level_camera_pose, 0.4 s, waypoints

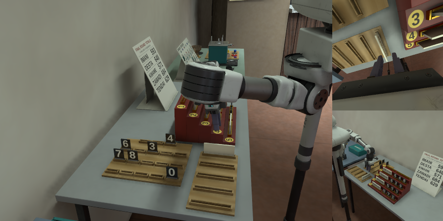R 178 528 969, 15 99 -6, 34 0 94, 26. Base. Camera 664, -2 43 90, 100 4 0
R545632492515599494534500594026 B500500500

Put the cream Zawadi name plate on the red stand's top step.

R545645486517599495526500597026
